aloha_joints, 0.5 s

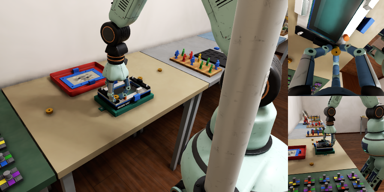R joints -13 22 122 -3 28 -165, 380 91 76, 0 1 -100, -100 0 0, 22, tips 0 -20 147, 17 9 147, -16 9 147. Torso joints 268. Base. Camera -133 478 509, 57 -61 -55, -69 -72 8
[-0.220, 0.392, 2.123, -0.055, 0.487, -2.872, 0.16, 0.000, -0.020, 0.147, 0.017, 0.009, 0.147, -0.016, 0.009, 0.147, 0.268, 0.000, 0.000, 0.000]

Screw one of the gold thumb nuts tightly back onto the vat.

[-0.221, 0.391, 2.127, -0.062, 0.478, -1.783, 0.04, 0.000, -0.008, 0.142, 0.001, 0.002, 0.139, -0.003, 0.001, 0.139, 0.268, 0.000, 0.000, 0.000]
